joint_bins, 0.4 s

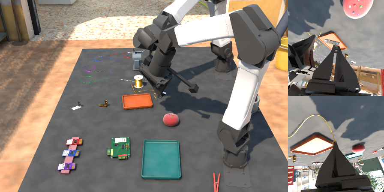R joints 39 14 110 34 64 -39, 324 -24 838, -1 55 -84, -99 9 7, 0. L joints 35 -7 120 38 82 8, 304 97 897, 32 -39 -86, 52 84 -18, 7. Camera 203 1025 1455, 14 -84 -52, -99 -15 -3

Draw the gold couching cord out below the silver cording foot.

128 123 123 135 128 128 0 128 128 128 128 128 128 9
